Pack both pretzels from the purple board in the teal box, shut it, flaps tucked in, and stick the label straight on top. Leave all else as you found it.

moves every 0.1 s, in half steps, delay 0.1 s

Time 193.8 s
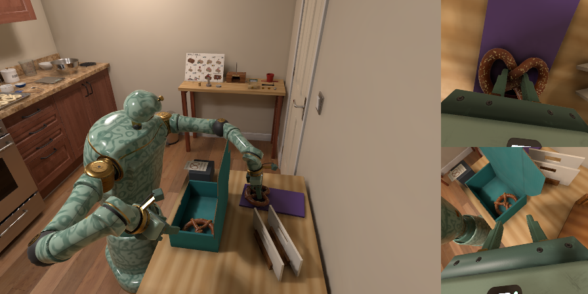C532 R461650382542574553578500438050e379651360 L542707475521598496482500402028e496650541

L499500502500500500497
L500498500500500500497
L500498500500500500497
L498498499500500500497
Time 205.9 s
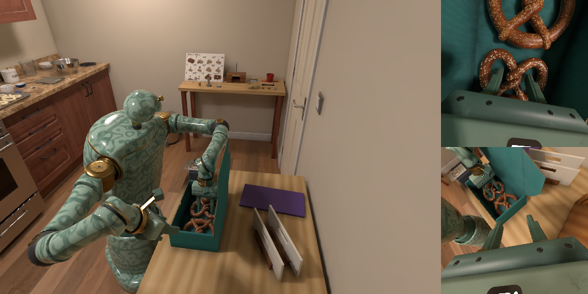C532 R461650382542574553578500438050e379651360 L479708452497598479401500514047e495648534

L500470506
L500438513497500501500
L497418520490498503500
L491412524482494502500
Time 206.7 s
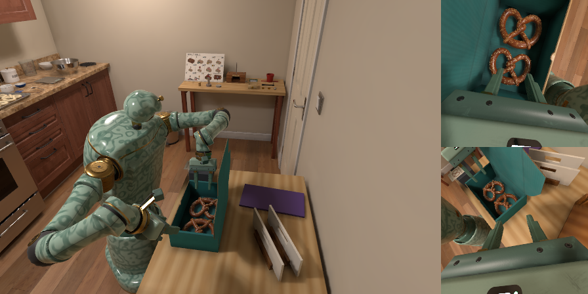C532 R461650382542574553578500438050e378651360 L477677459497590457400500507047e496638552

L490444515482496502500
L496478505493498502500
hold
hold
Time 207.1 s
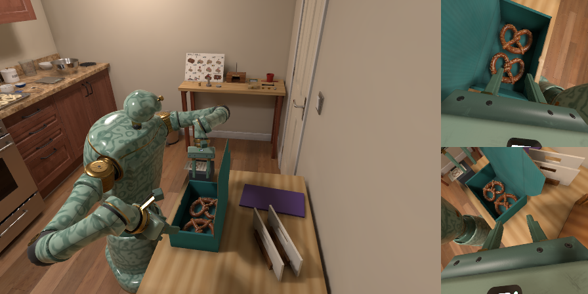C532 R461650382542574553578500438050e378651360 L475670461497587450400500505047e496638557

hold
L499500502
R497492501 L499494502
R496476500e499484502 L497478501501500498500e494484500
R495458502499500497500e500470504 L496458500e487466501
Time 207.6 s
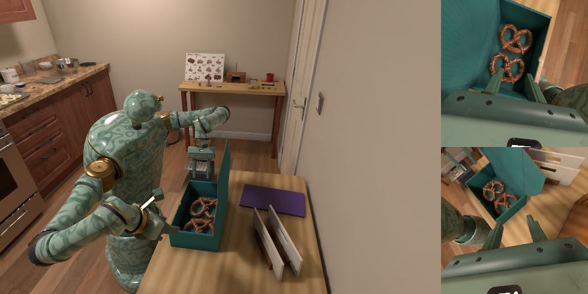C532 R461650382542574553578500438050e379651360 L476670461497587450400499505047e496638557

R494448504e502460505 L493448502e482454504
R497452501500500500500e504458506 L497452501e483454506
R503462499e504460506 L503462499e483460505
R505478498e498464506 L503476499e487470506
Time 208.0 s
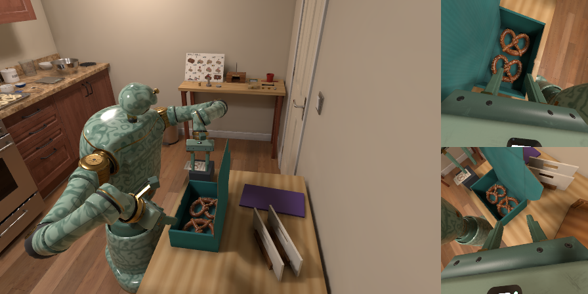C532 R460639382542574553579499438050e379641362 L475659461498587450400500505047e492627557

R503494499499500502500 L502492501499500502500e493488506
hold
hold
hold
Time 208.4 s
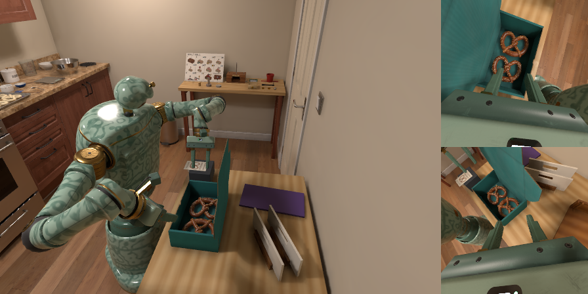C532 R460638382541574553579500438050e379639362 L475658461497587450400499505047e491626558

hold
L497498501 B499499501
B497494504
B493485509
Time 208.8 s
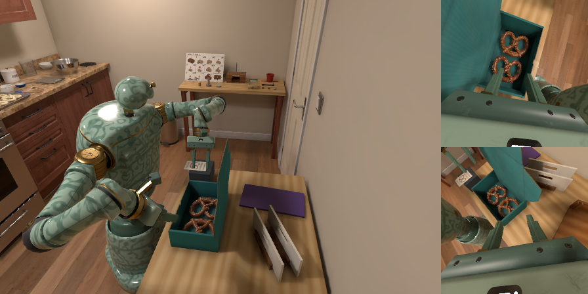C532 R461637382541574553579500438050e379639362 L475658461497587450400499505047e491625558

B489477515
B486470520
B483464523
B481460526
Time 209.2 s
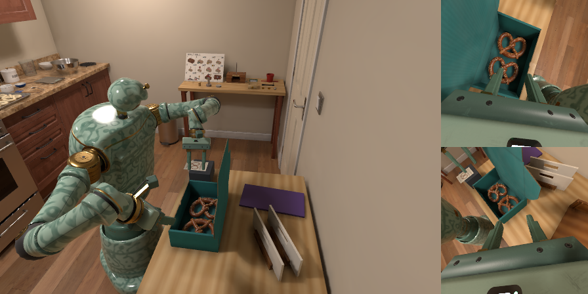C532 R459637377539574555582500442050e378639352 L469658458499587450400499500047e478625554

B480458527
B481459527
B482461525
B483465523
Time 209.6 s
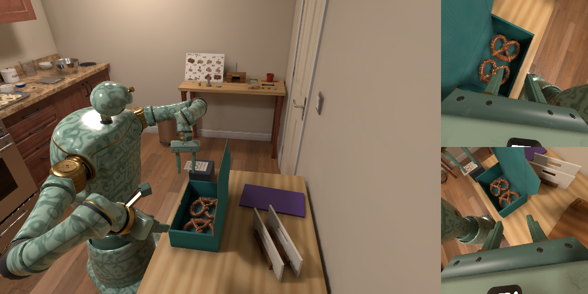C532 R455637371535574557585500448050e377639342 L461658452503587450400499493047e465625550

B486471519
B489478514
B493486508
hold
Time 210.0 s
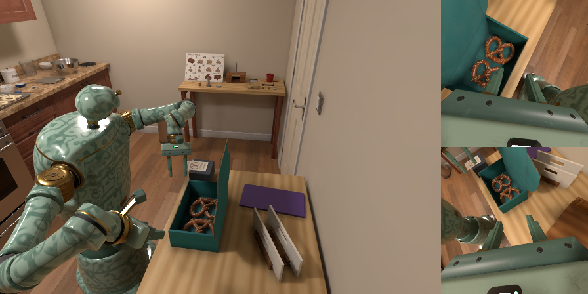C532 R453638366532574559588500453050e377639333 L454658447506587450401499488047e453625545

hold
hold
hold
hold
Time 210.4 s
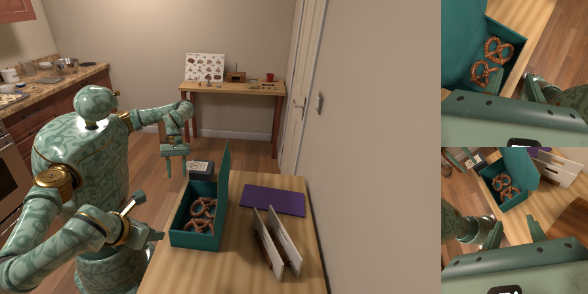C532 R453638366531574559588500453050e377639332 L454658447506587450401499487047e451625545

hold
hold
R537508520497490501500 L524490532498504499500
R577516539496480500500 L550480566496508499500
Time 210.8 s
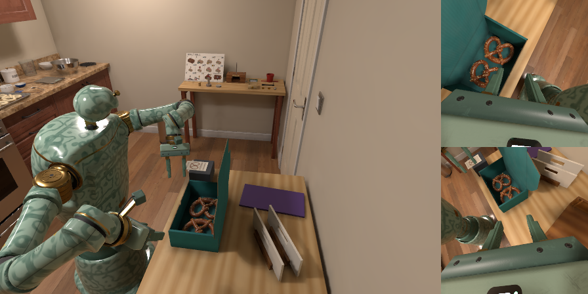C532 R453638365531574559588500453050e377639332 L454658447506587450401499487047e452625545

R599520554495476502500 L566478582494510500500
R598520553496476500500 L564476581494510500500
R593520549496476500500 L559474577496510500500
R593520547496478500500 L559476577496510500503
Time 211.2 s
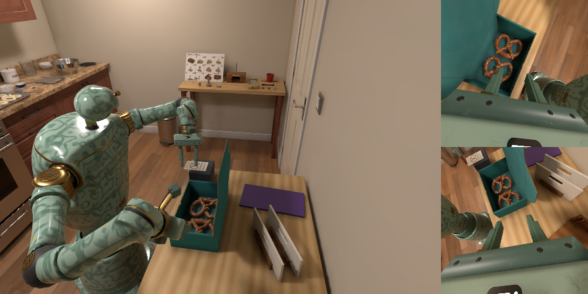C532 R474642376519576562596500470050e403636343 L467653464502584446400499495047e446627561

R595520548494478500500 L563478579496510500500
R590518546494478500500 L563478579496510499500
R555510529 L561476576496508499500
R520502510499496497500 L565478573494508500500
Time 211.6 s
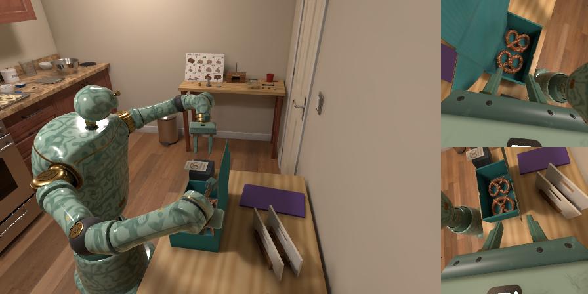C532 R491646385508578562599501485050e419629358 L479649478498583444400499502050e443627567

R501498496499500497500 L572482559494510500500
L585490542496512499500
L593502515496510499500
L589510490496508499500
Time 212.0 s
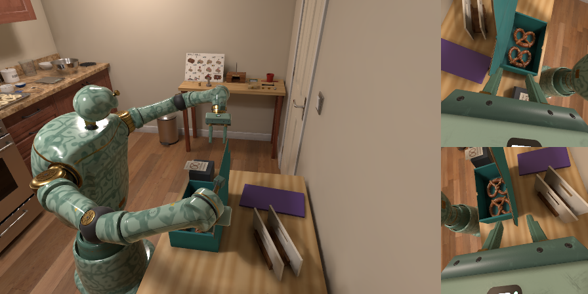C532 R493646386508579561599500487050e421628361 L495645491494580440400499509050e444625565

R498500499 L557508485
L521502491501502498500
hold
hold
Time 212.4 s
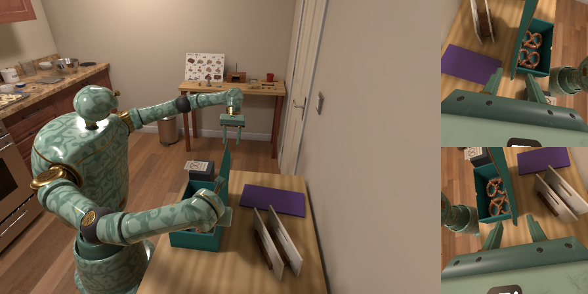C532 R494646386508579561599500487050e421628361 L507646490491579439401499514050e449623553

L500500500
hold
hold
R496498500
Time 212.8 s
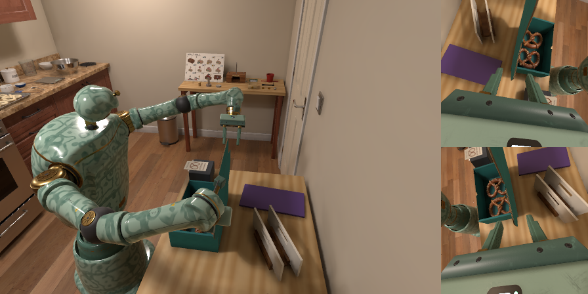C532 R494646386508579561599500487050e421628361 L507646490492579439401500513050e449623553

hold
R498498499
hold
hold
